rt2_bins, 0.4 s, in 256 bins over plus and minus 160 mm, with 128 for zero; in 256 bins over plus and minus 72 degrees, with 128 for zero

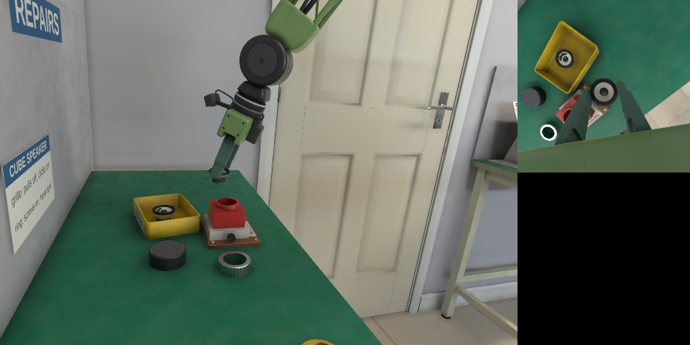R 938 11 94, 35 1 -94, 3 -100 0, 42. Camera 712 664 302, 20 -94 -28, -97 -23 8

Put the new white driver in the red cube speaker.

0 98 180 131 128 128 134 164
